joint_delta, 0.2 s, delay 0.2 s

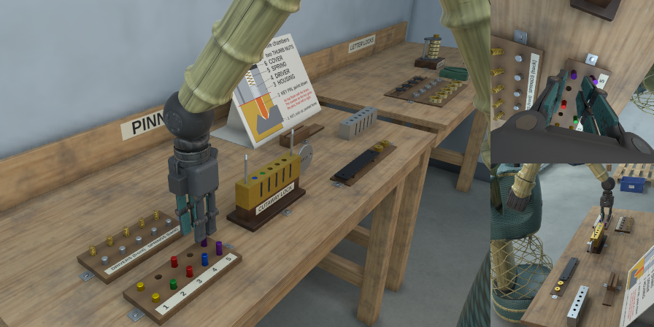R joints 155 -7 -4 119 13 -38 -82, 634 -216 72, -1 0 -100, -94 33 1, 27. Torso joints 500. Camera 303 390 564, 32 -83 -46, -94 -35 -1

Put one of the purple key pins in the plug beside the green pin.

R493501498502503508496498
